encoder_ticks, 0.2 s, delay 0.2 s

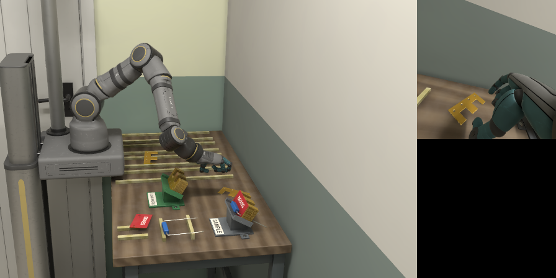R joints 8 47 -49 108 -73 -67 92, 471 -243 941, 28 42 -87, 93 -35 13, 33, tips 13 8 92, 13 71 93, 6 36 62. Torso joints 591. Base. Camera 139 -1703 1626, 19 92 -36, 98 -19 3
2138,2580,1491,3280,1218,1290,3091,33,13,8,92,13,71,93,6,36,62,591,0,0,2048

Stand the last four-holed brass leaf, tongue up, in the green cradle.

2155,2732,1531,3020,1053,1188,2934,33,13,8,93,13,71,93,6,36,62,591,0,0,2048
